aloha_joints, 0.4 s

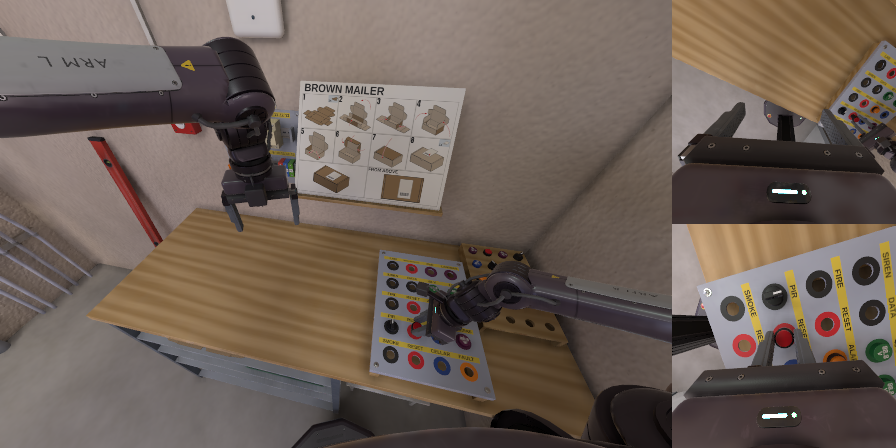R joints 64 89 -98 124 -43 -9 -122, 344 -284 103, 18 29 -94, 85 -53 0, 27. L joints 132 13 -120 86 -75 41 157, 513 65 400, 0 0 -100, 0 -100 0, 110. Torso joints 868. Base. Camera 137 -17 734, 71 -13 -69, -18 -98 0
[2.295, 0.233, -2.088, 1.497, -1.317, 0.720, 2.740, 1.00, 1.109, 1.546, -1.703, 2.167, -0.753, -0.159, -2.126, 0.25, 0.868, 0.000, 0.000, 0.000]

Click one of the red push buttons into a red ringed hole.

[2.295, 0.233, -2.088, 1.497, -1.317, 0.720, 2.740, 1.00, 1.056, 1.496, -1.734, 2.106, -0.673, -0.176, -2.165, 0.00, 0.868, 0.000, 0.000, 0.001]
